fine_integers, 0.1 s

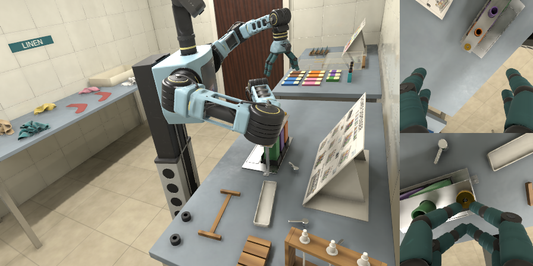R 288 -5 150, -2 1 -100, -52 -85 0, 9, tips 18 -13 129, 19 12 129, -19 5 126, -19 -5 126. L 376 280 348, 0 0 -100, -93 -36 0, 112, tips 19 66 131, 19 -67 131, -19 -66 131, -19 66 131. Base. Camera 365 -917 686, -30 84 -46, 95 25 -17
28754,-472,14990,-30224,8563,285,874,1754,-1323,12896,1857,1171,12883,-1857,469,12636,-1857,-474,12642,37567,27962,34807,-25855,17784,-42,11170,1857,6620,13106,1857,-6660,13058,-1857,-6589,13070,-1857,6575,13099,0,0,0

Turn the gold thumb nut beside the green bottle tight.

29617,-473,15127,-29141,11823,28,0,1900,1269,11400,1807,-2502,10106,-1857,-2430,10339,-1857,2475,10344,37577,27958,34796,-25855,17783,-42,11136,1857,6617,13070,1857,-6652,13065,-1857,-6580,13077,-1857,6506,13128,-14,22,4
